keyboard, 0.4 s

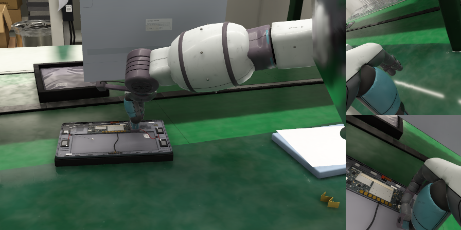R -86 503 983, 0 100 6, -7 -6 100, 0, tips 24 49 133, 28 67 135, 9 55 85. L -362 285 430, 0 100 0, 91 0 -42, 119, tips 22 14 152, 30 -130 154, 6 -130 154. Camera 534, 2 42 91, 100 -5 0

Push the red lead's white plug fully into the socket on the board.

R> a4 s1
